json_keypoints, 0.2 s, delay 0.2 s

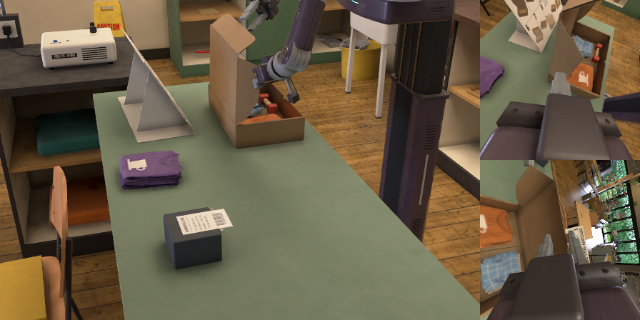R 473 -19 341, 69 59 -43, 52 1 85, 33. L 509 245 236, 23 -79 -57, -96 -29 1, 0. Base. Camera 910 1769 815, -20 -86 -47, -97 23 -1
{"right": {"points": [390.3, -89.7, 392.0, 458.7, -19.1, 318.1, 486.4, -18.4, 363.7]}, "left": {"points": [481.3, 339.3, 304.4, 499.7, 242.0, 235.9, 518.8, 247.7, 235.7]}, "base": [0.0, 0.0, 0.000]}

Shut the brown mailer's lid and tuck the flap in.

{"right": {"points": [369.1, -138.1, 427.5, 431.2, -67.1, 349.2, 461.1, -66.4, 389.7]}, "left": {"points": [481.1, 338.9, 304.6, 499.3, 241.6, 236.0, 518.9, 247.5, 235.8]}}
